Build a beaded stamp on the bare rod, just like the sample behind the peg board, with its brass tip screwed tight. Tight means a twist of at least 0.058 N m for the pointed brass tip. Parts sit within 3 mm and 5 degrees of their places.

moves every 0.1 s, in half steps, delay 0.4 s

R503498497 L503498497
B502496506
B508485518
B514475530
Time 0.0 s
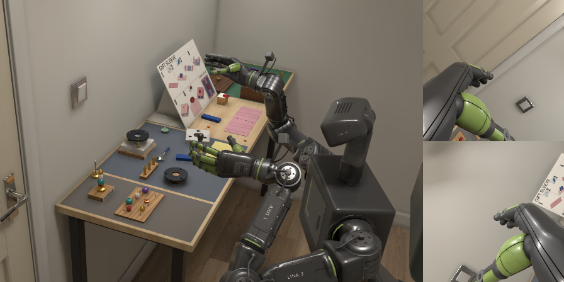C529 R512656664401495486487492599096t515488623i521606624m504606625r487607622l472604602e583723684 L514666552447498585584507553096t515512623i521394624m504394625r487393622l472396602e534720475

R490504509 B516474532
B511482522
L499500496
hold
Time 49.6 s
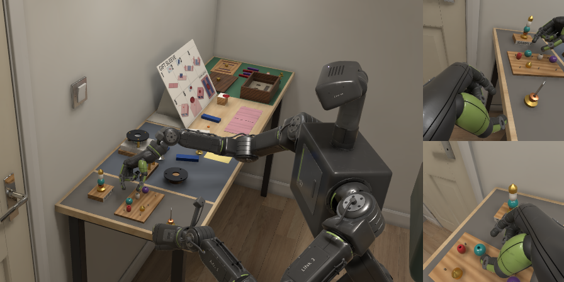C529 R450753618496573432400500507020t515522624i515571625m506543574r490540566l479539560e551736665 L486755564505571571599503490023t515480624i515427625m506457574r490460566l479461559e552724464

R501506483
R500512473
R500518467
R500522476
R502524487
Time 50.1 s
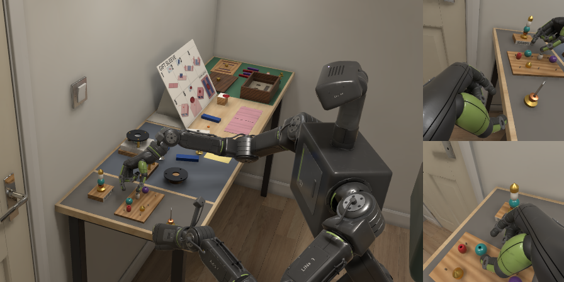C529 R450754617495573432400500507020t515522624i515571625m506543574r490540566l479539560e551736664 L486755564505571571599503490023t515480624i515427625m506457574r490460566l479461559e552724464

R503522494
R503514500
R503506500
hold
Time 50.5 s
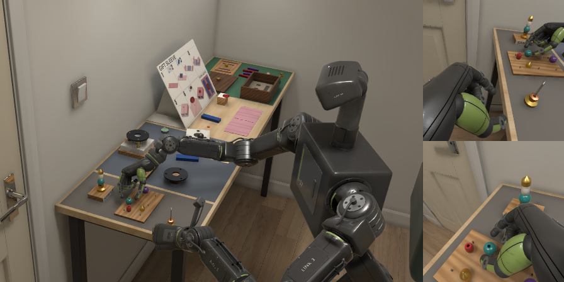C529 R450759612496573432400500507020t515522624i515571625m506543574r490540566l479539560e550739661 L486755564505571571599503490023t515480624i515427625m506457574r490460566l479461559e552724464

hold
hold
hold
hold
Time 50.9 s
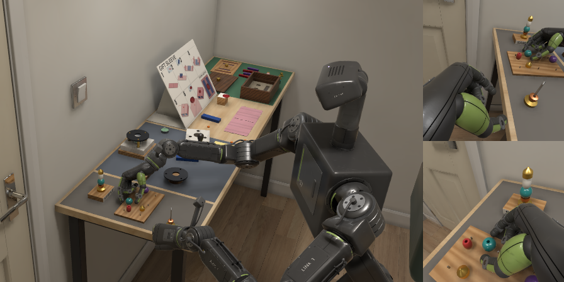C529 R450762612495573432400500507020t515522624i515571625m506543574r490540566l479539560e551739661 L486755564505571571599503490023t515480624i515427625m506457574r490460566l479461559e552724464

R503496497
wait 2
Rt500504500i500496500
R500496497500498500500
Rt500504500i500495500
R501498499t500504500i500495500
Ri500495500
R501494499t500503500i500495500
R501482499t500501500i500498500
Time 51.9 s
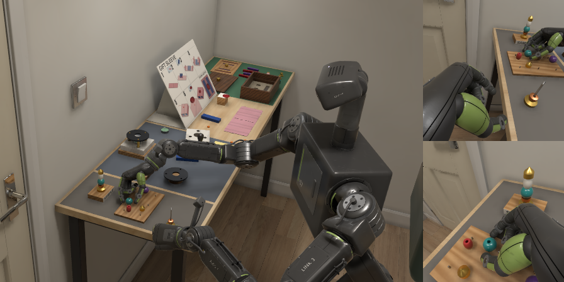C529 R450761611496573432400500506015t515526624i515568625m506543574r490540566l479539560e550739660 L486755564505571571599503490023t515480624i515427625m506457574r490460566l479461559e552724464

R504468496t501505499i501494498m500500498r500500498l500500498
R520452487500492500500t501507499i501494498m500500497r500500497l501500497
R542442475500486500500t501509498i501492498m500500497
R566446462500478500500m500500497r500500497l501500497
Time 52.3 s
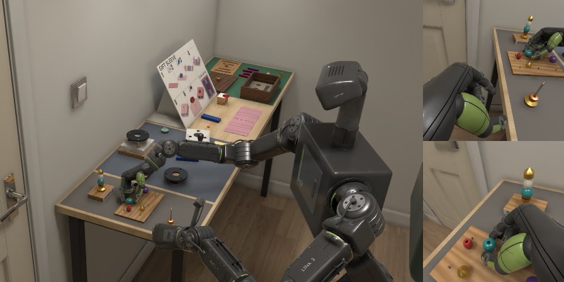C529 R450760611496573432400500506012t515527624i515564626m506543574r490540566l479539560e550739661 L486755564505571571599503490023t515480624i515427625m506457574r490460566l479461559e552724464

R580456451500472500500m500500497r500500497
R587460448500468500500m500500497r500500497l500500498
R587462448499470499500m500500497r500500497l500500498
R583464449499472499500
